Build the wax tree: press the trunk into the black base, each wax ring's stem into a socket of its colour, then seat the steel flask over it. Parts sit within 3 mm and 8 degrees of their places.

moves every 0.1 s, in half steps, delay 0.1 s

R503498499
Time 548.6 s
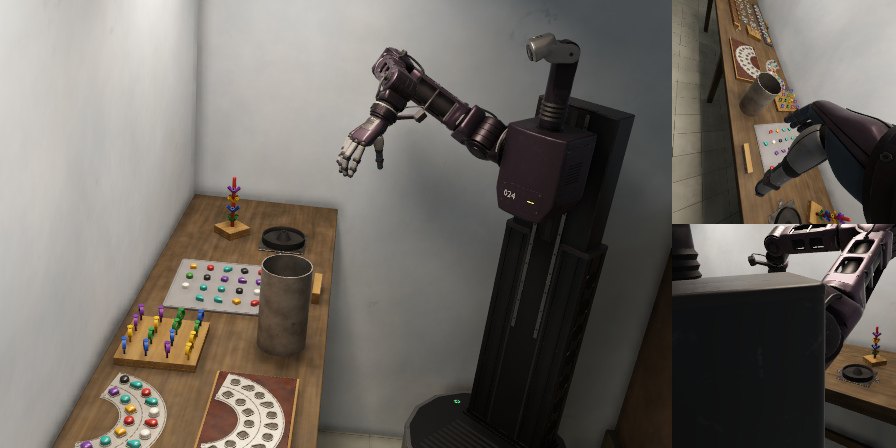C524 R529646648500600500427500432081t513490603i518589604m503590605r489590602l476588586e545606732

Rm500499500
Ri498500500m500484499r500491501l500498501
R503500499i496500500m500463488r500464495l502480506
Ri496500500m501453468r502446473l505455497
Ri497500500m502464463r502456456l506448473
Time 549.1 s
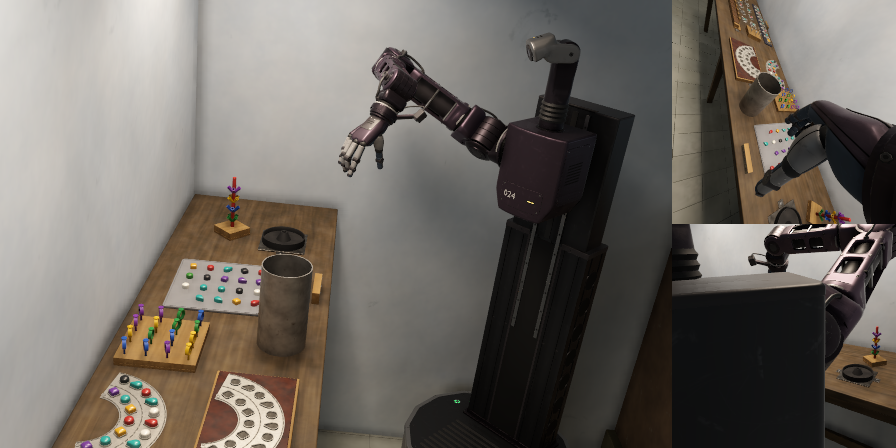C524 R529646648501600500427500432069t513490603i514589604m504553593r489554596l478566591e545606732

Rm501484473l503467461
Rm501496488l502489470
Rm500499494l500500486
Rm500500496r500501496l501500495
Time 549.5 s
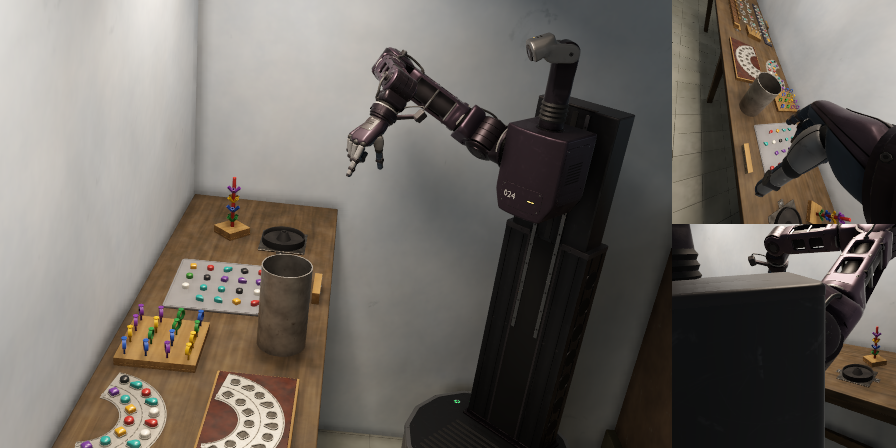C524 R529646648501600500427500432061t513489603i513589604m505537565r491533559l482532553e545606732

R503496499r500500498l501500498
R503486499r500500498l500500499e499488502
R503474499r500500499l500501499e499476502
R503462499e499462502
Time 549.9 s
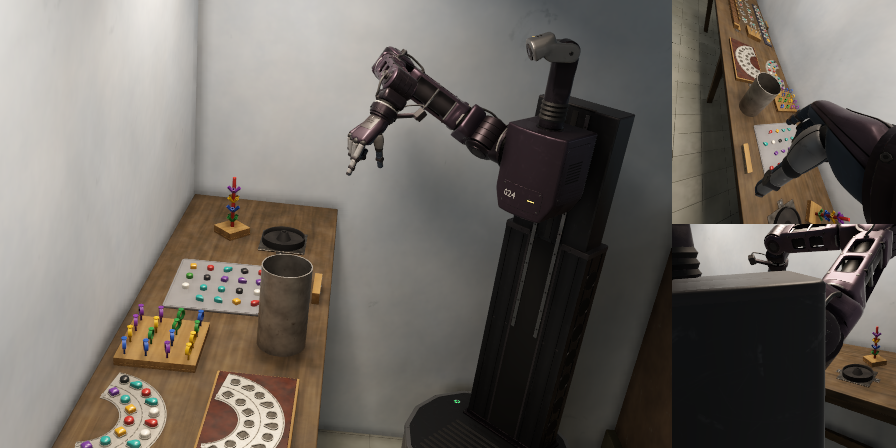C524 R528645648501600500427500432061t513489603i513589604m505537563r491533557l482532551e545605732

R504452500e502454501
R503440499r500501499e502450501
R503440499e502450501
R503446499e500452500
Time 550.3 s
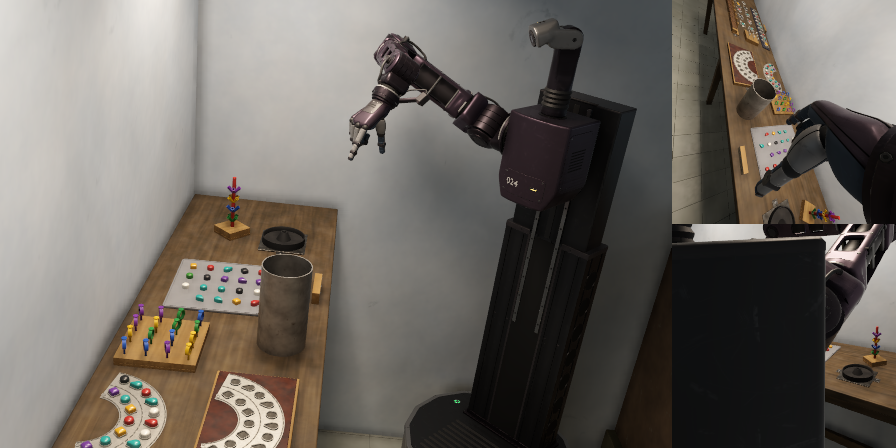C524 R528635648500600500427500432061t513489603i513589604m505537563r491534556l482533550e546597732

R503452499e499452502
R503452499e499452502
R503452499e499452502
R504452500e499452502
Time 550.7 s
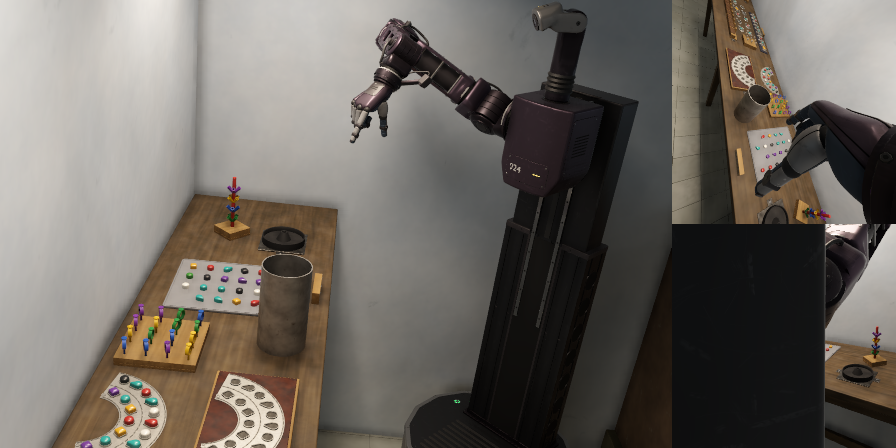C524 R528626648501600500427500432061t513489603i513589604m505537563r491534556l482533550e546588732

R505448498e500450500
R503448499e500450500
R503448499e500452500
R503452499e499454502
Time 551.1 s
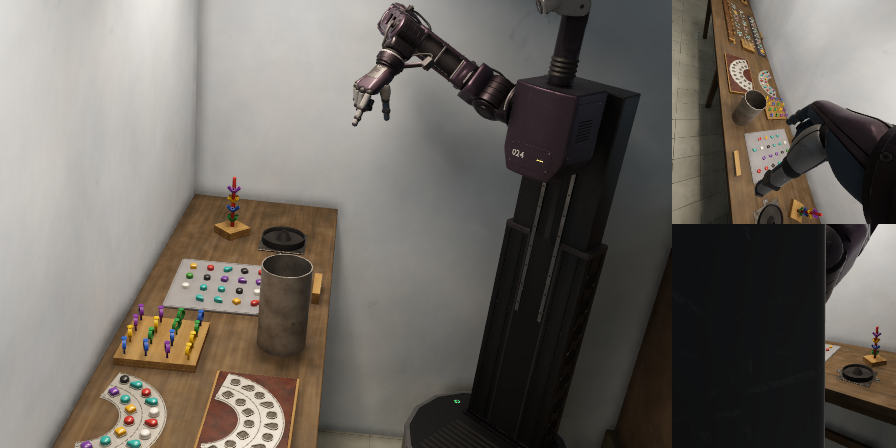C524 R528615648501600500427500432061t513489603i513589604m505537563r491534556l482533550e546576732

R503452499e499454502
R503454499e499452502
R503450499e499450502
R503450499e499450502
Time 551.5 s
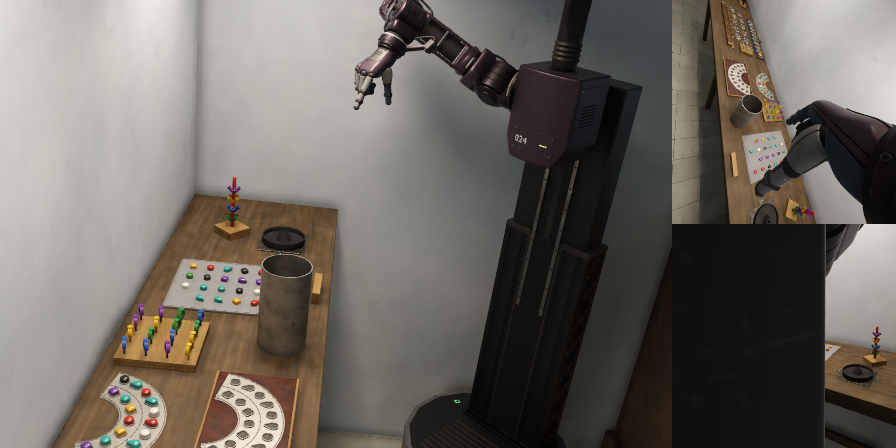C524 R528606648501600500427500432061t513489603i513589604m505537563r491534556l482533550e546567732

R503456499e499452502
R503466499e499460502
R504480500e499476502
hold
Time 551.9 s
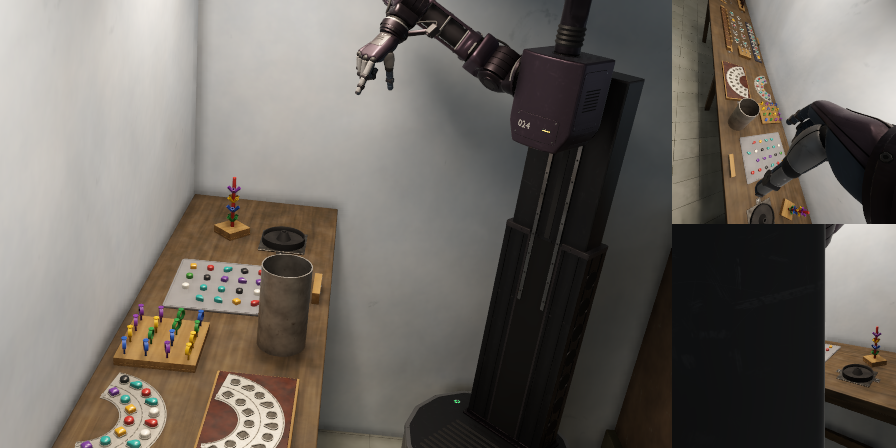C524 R528600648501600500427500432061t513489603i513589604m505537563r491534556l482533550e545560732

R503498499
hold
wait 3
R504502498
R506510494502496501500
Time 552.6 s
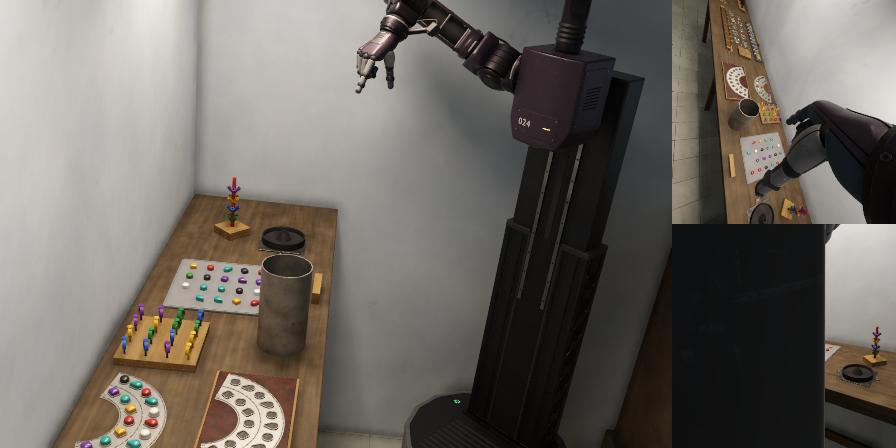C524 R528599648501600500427500432061t513489603i513589604m505537563r491534556l482533550e545559732

R509520489502494501500e489518491
R512528484504492500500e485526487
R515538481504490500500e480536482
R517548478504486500500e480542479
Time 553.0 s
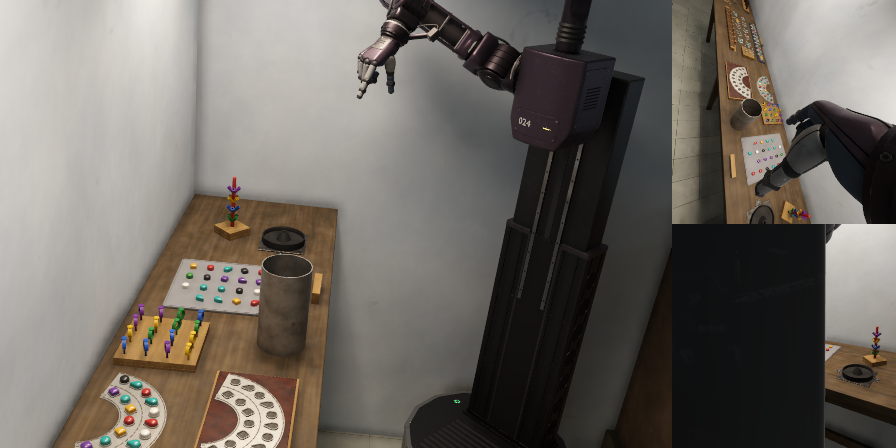C524 R530604646500600502430502429061t513489603i513589604m505537563r491534556l482533550e543563729

R521556475504484500500e477550480
R524562474503484499500e475560479
R525566475503482499500e476568477
R527572476501482498500e477578480
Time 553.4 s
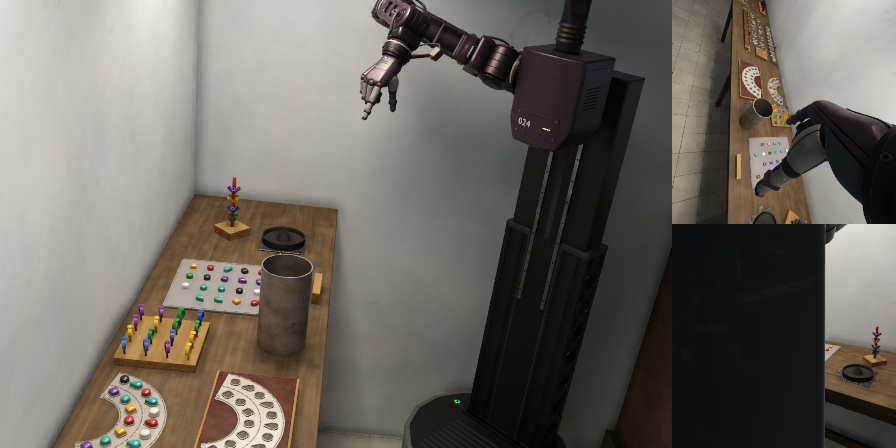C524 R533615641500600505437504422061t513489603i513589604m505537563r491534556l482533550e538573724

R529576477499482497500e479586484
R532578479497486498500e483594486
R531578485495488497500e488600493
R529578489495490497500
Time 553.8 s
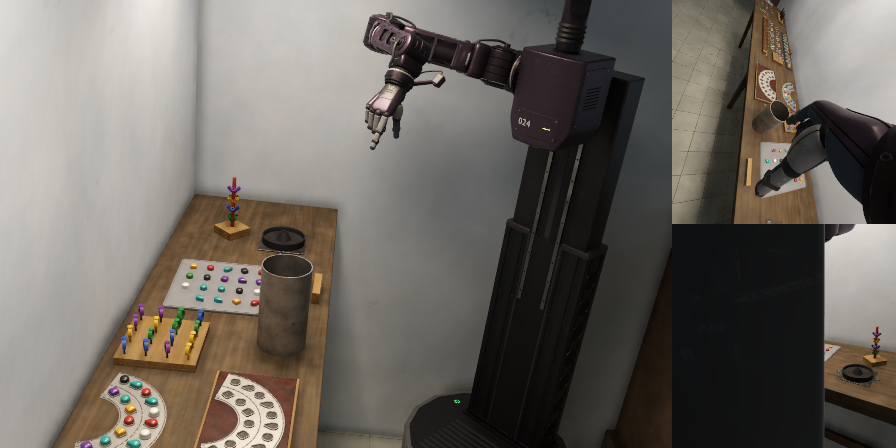C524 R537627637501600505445504416061t513489603i513589604m505537563r491534556l482533550e536586721

R526578494493492496500
R525576500493494496500e508616507
R520574509493498496500e515638518
R513574517493504496500e524634523
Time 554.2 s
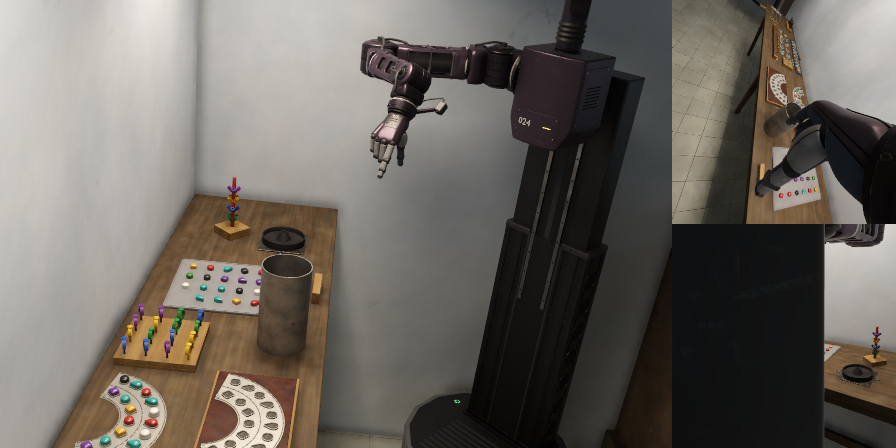C524 R542642636503600501450502413061t513489603i513589604m505537563r491534556l482533550e535602721

R508568523492508498500e528602532
R507568529494510499500e534596538
R500566537496512500500e538586542
R497564542498514499500e542580544
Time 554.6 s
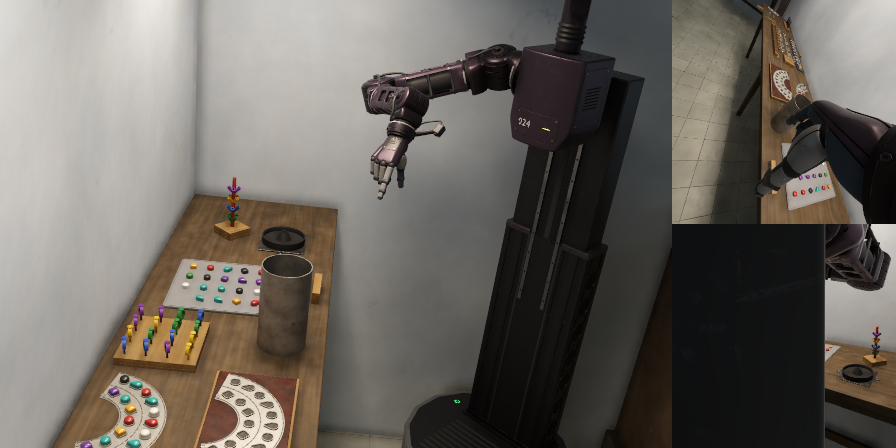C524 R544657640505600495446499416061t513489603i513589604m505537563r491534556l482533550e542629728

R494562547500516500500e545572546
R494556552503518502500e545562546
R493552553504518505500e545552546
R493546553504516505500e542544544
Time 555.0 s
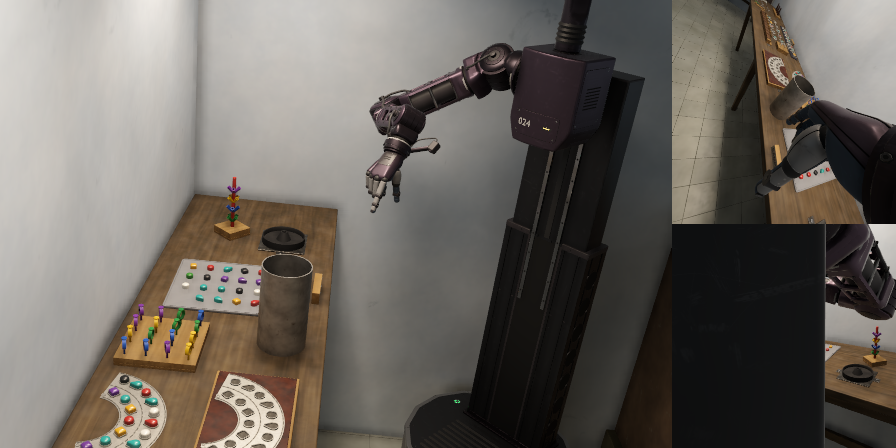C524 R542669650504600495438499422061t513489603i513589604m505537563r491534556l482533550e551641737

R491542552504516505500e540536543
R491536548505514503500e536528539
R493528542505512503500e530520533
R496522535505510503500e525516525
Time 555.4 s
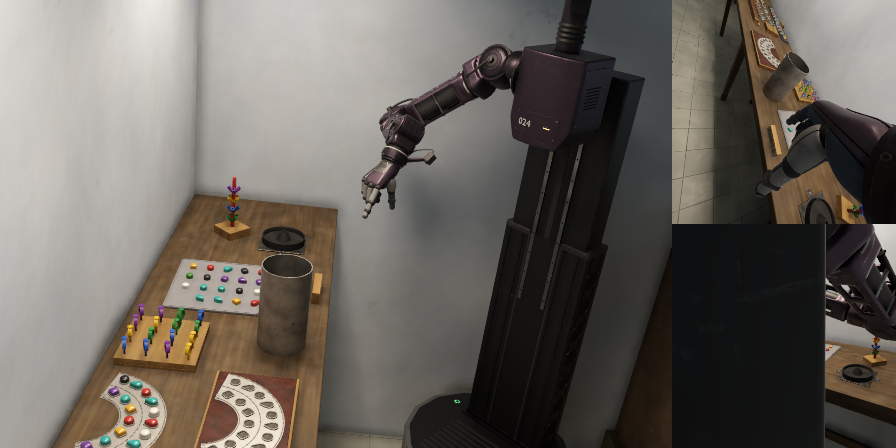C524 R540676658502600497431499428061t513489603i513589604m505537563r491534556l482533550e556646743

R496516528505508503500e519512520
R499510518
R501504507502502501500
hold
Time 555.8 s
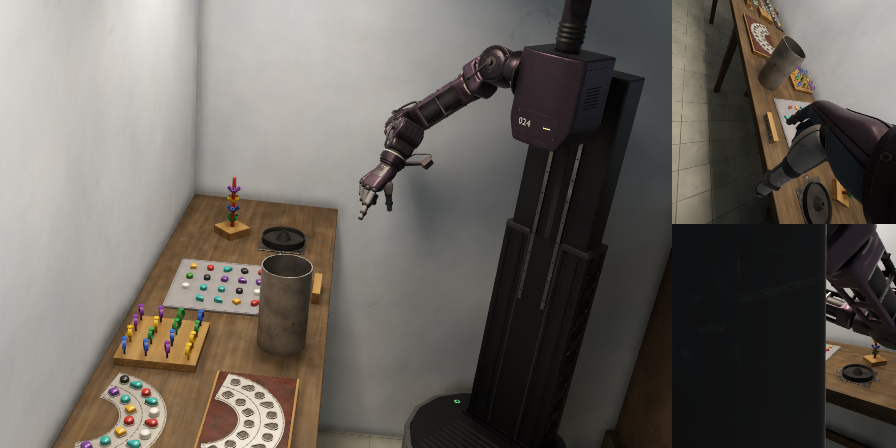C524 R539679665500600500427500431061t513489603i513589604m505537563r491534556l482533550e560649747

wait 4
R504500498
hold
hold
hold
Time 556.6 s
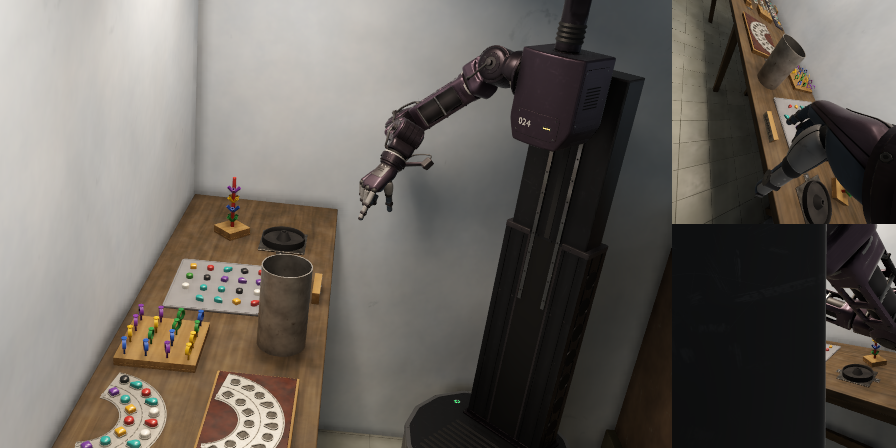C524 R540679664500600500427500432061t513489603i513589604m505537563r491534556l482533550e560649747

hold
B504502498
B510505495
B518508492
R499500493 B525511489
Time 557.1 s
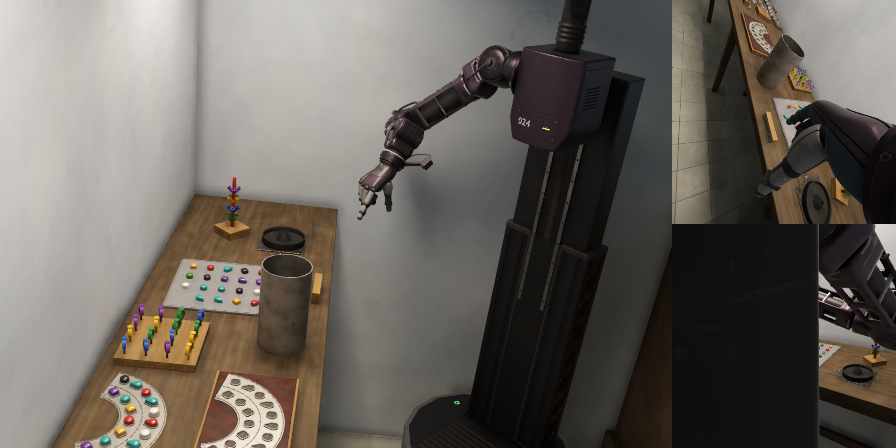C524 R539679664500600500426500432061t513489603i513589604m505537563r491534556l482533550e560649746

B532513486
B538516482
B544519480
B549521477
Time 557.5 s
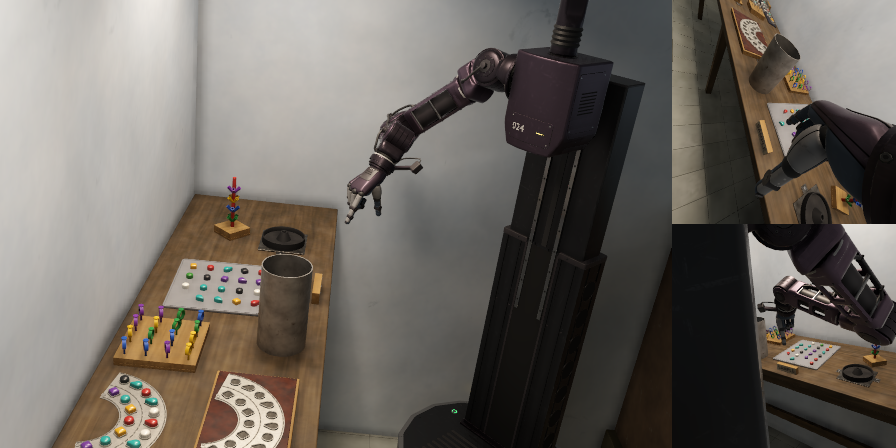C524 R530679655500600500424500436061t513489603i513589604m505537563r491534556l482533550e556649737

B554522475
B558524473
B562526472
B565527471
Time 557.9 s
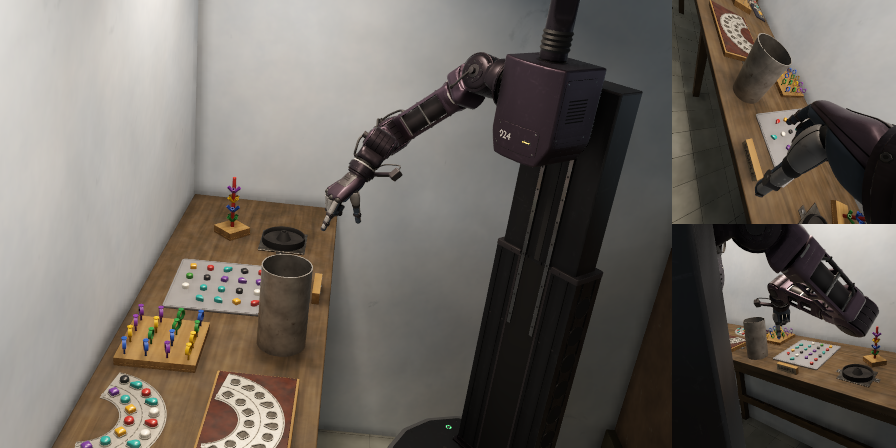C524 R514679639500600500418500442061t513489603i513589604m505537563r491534556l482533550e546649718

B568528469
B569528468
B569529468
B570529469
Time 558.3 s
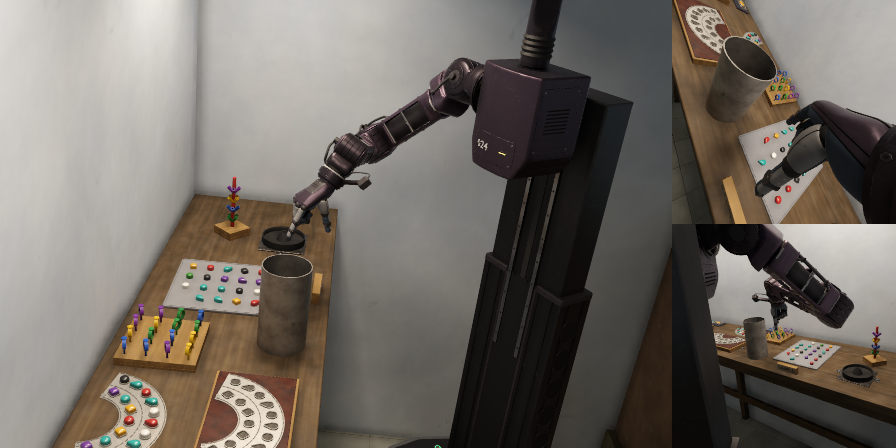C524 R498679626500600500414500449061t513489603i513589604m505537563r491534556l482533550e537649704

B569528469
B567527470
B564527470
B561526472
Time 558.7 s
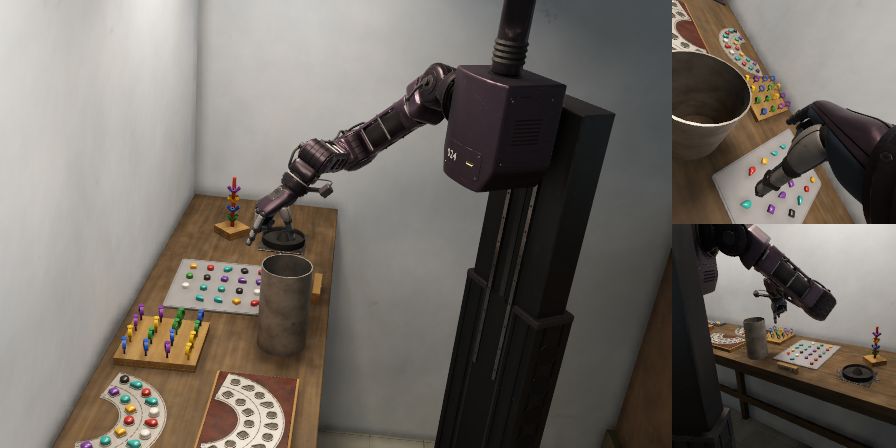C524 R475679611500600500409500458061t513489603i513589604m505537563r491534556l482533550e521649683

B557524474
B553522476
B548520478
B542518480
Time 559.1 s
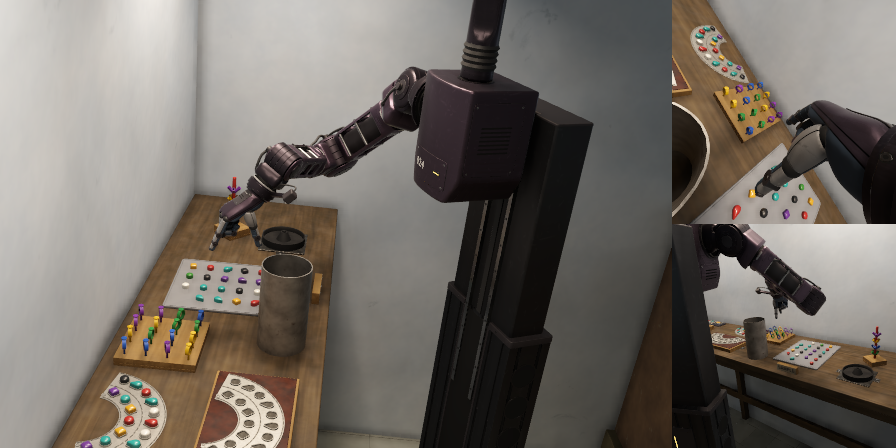C524 R459679601500600500407500464061t513489603i513589604m505537563r491534556l482533550e509649670

B535515483
B529512487
B523510490
B516507493
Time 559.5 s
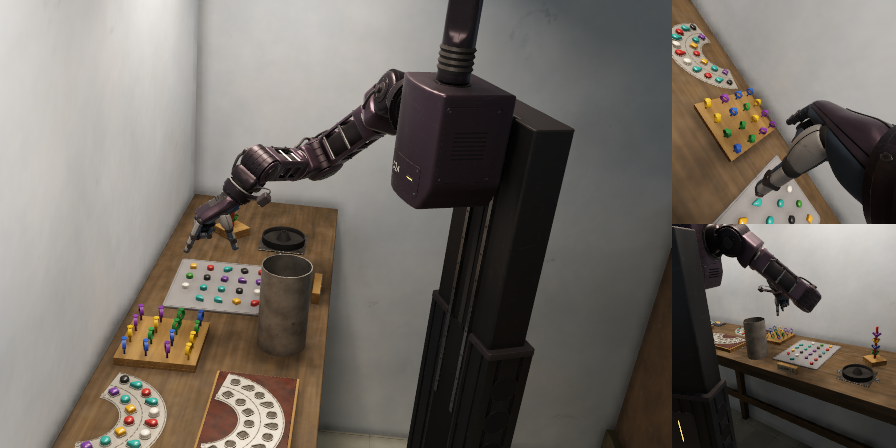C524 R450679597500600500405500468061t513489603i513589604m505537563r491534556l482533550e504649665

B508504496
hold
hold
hold
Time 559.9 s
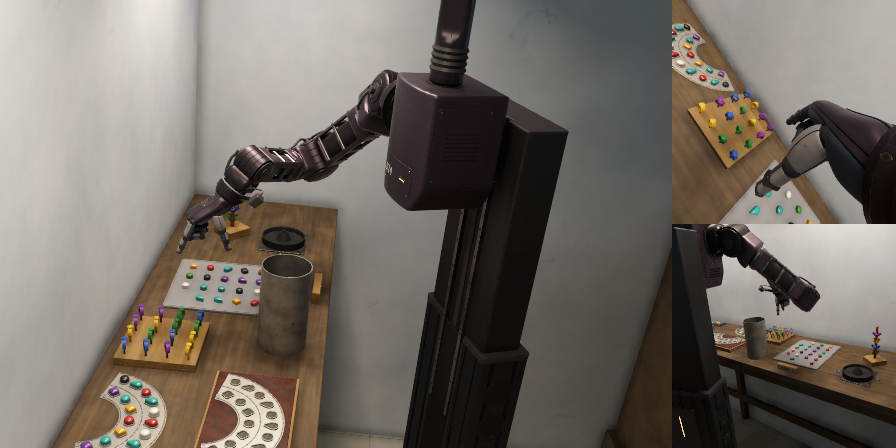C524 R448679596500600500405500469061t513489603i513589604m505537563r491534556l482533550e501649662

hold
hold
R499500518500502500500t500505501i500495501e501480523
R501498542500506500500t500512501i500489501e504454550
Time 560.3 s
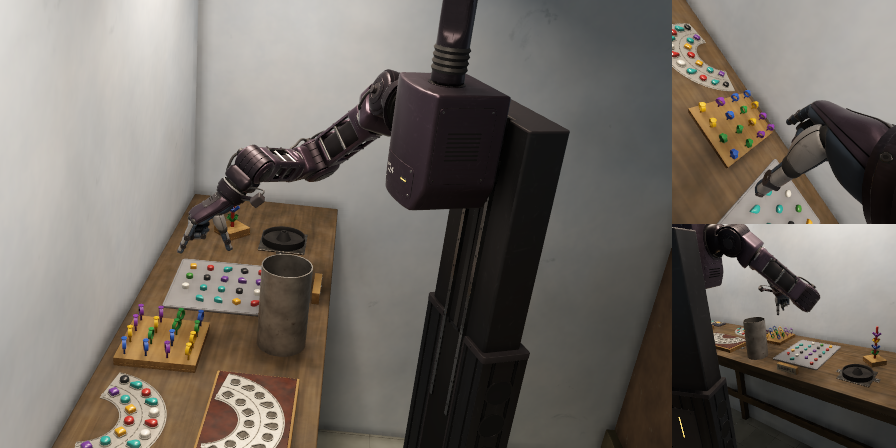C524 R448679596500600500405500469061t513490603i513589604m505537563r491534556l482533550e501649662

R502496577500510500500t500513501i500485501e509422578
R501496599500514500500t500512500i500487500e522408588
R500496617500518500500t500512500i500487500e534400590
R500496622500520500500t500513500i500488500
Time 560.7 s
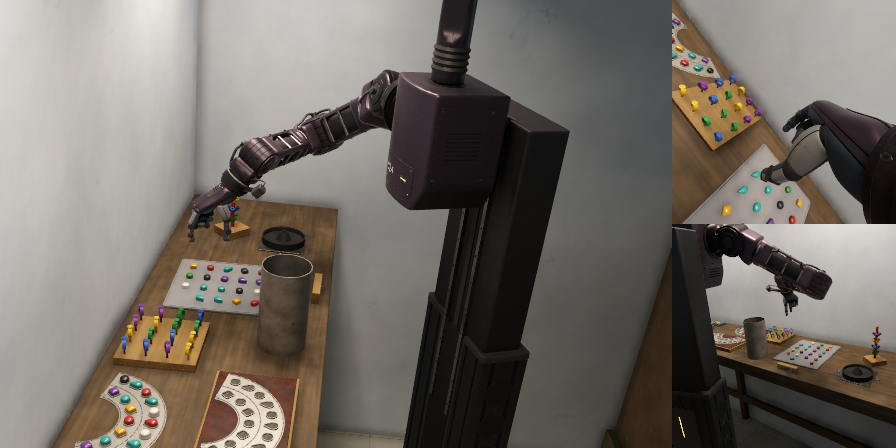C524 R448679615500600500403500477035t513506605i513570605m505537563r491534556l482533550e505632679

R500494626500520500500t500512500i500488500
R500494626502522501500t500510500i500493500
R500494626502524501500t500508500i500495500
R499494624502524501500t500502500i500497500
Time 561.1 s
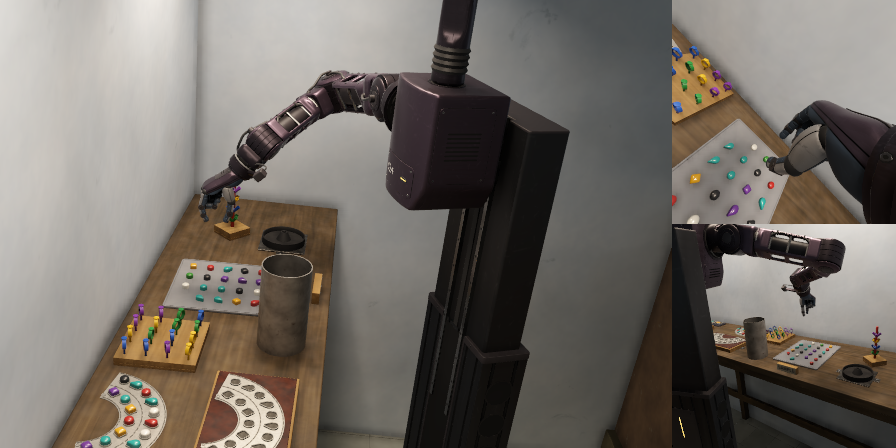C524 R448678636500600500401500490018t513518605i513560605m505537562r491534556l482533550e510614688

R497494623501526498500i500499500e484352496
R498494625501530498500t500508498i500491498m500500499r500500499e494394490
R499492628500534500500t500501500i500499500m501500500r500499500
R502494630500536500500t501510498i501491498m500500499r500500499l500500499
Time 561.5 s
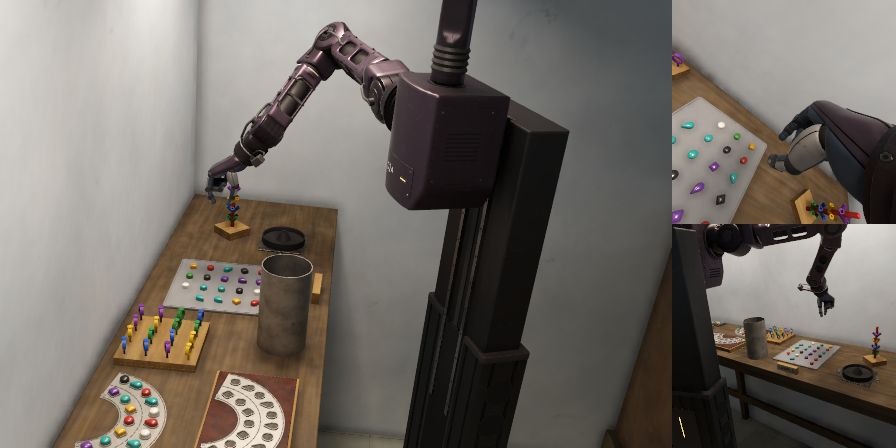C524 R448677660500600500400500507010t513523604i513554605m505537562r491534555l482533550e507587689

R502494627500538500500t500498501i500503501m500500501r500500501l500499500
R500496622502540501500i499503501
R499496616502542501500i499505501l500500501
R498496614503544499500
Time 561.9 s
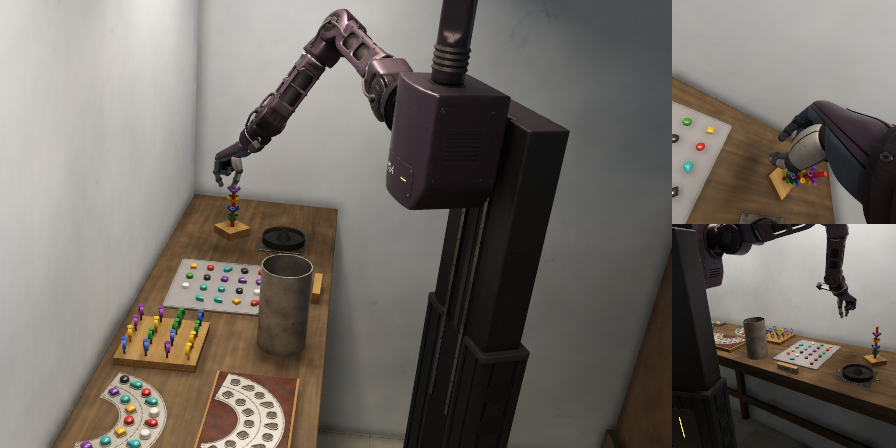C524 R448676687500600499406500535011t513523605i513556605m505537563r492534556l482532550e510579689

R499494612503544499500r500500499
R499496607503544499500e483500493
R500504601502540501500e481510494
R501514588502536501500e479526497
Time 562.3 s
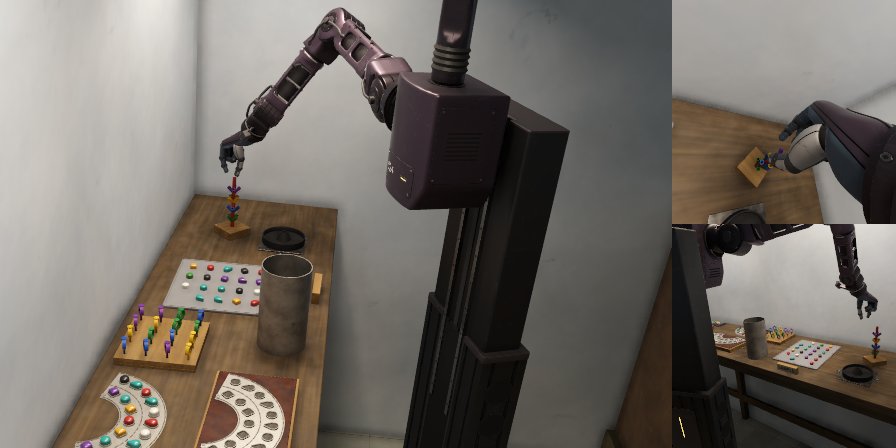C524 R448676706500600500418500558012t513522605i513556605m505537563r492534555l482533550e509579688

R502528558500524500500
R501532531
R501524507500504500500
hold
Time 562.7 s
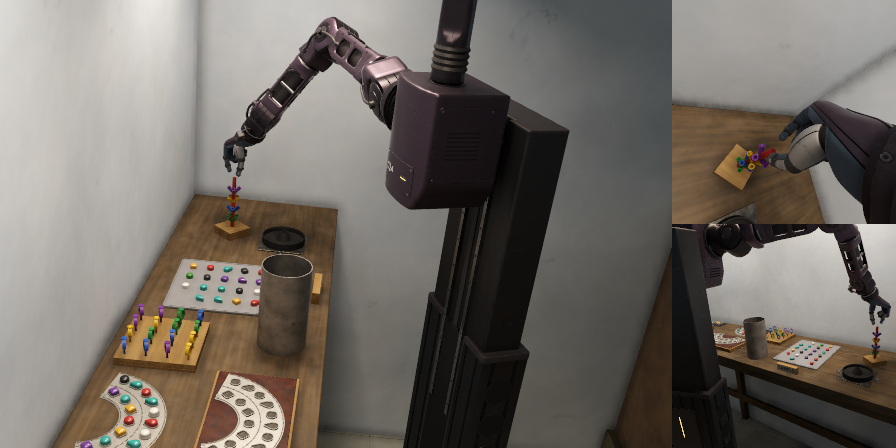C524 R448681717500600500427500569012t513522605i513556605m505537563r492534555l482533550e506584688

hold
hold
R502500497
hold
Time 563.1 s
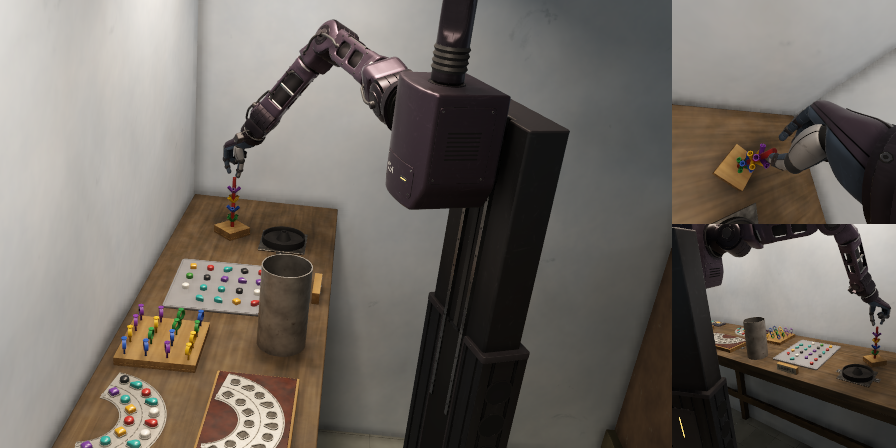C524 R448681717500600500428500569012t513522605i513556605m505537563r492534555l482533550e506586688

hold
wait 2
R504516498500502500500
R504534498
R505546498500504500500
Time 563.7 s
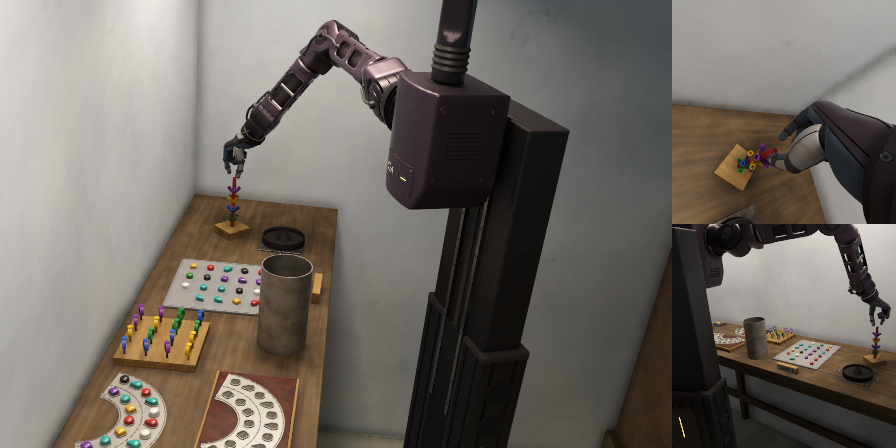C524 R448682717500600500428500569012t513522605i513556605m505537563r492534555l482533550e507587688

R503540499
R504526498
hold
R500500496
